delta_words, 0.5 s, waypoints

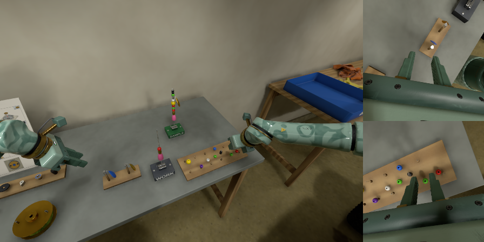R 230 542 450, -12 89 44, 97 1 23, 24. L -345 457 321, 33 89 31, 68 0 -73, 35. Base. Camera 1463, 0 66 75, 100 0 0

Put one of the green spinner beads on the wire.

R left 1 down 50 near 1 L right 0 B500500500
